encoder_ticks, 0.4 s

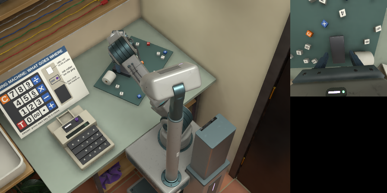R joints -15 45 -35 98 33 48 -59, 586 -93 64, 0 0 -100, -41 91 0, 68. Torso joints 541. Base. Camera -530 623 1674, 45 -35 -82, -65 -76 -3
1882,2555,1652,3168,2423,2589,1373,68,541,0,0,2048

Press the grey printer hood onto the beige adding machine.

1893,2570,1665,3169,2432,2570,1364,68,541,0,0,2048
